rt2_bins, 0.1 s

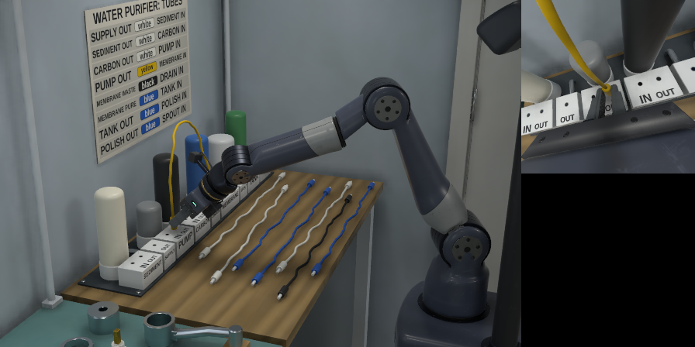R 683 181 874, 71 0 -70, 0 -100 0, 14. Base. Camera -53 1498 1526, 35 -87 -34, -93 -37 0

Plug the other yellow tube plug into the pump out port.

0 128 128 128 128 129 128 254 128 128 128
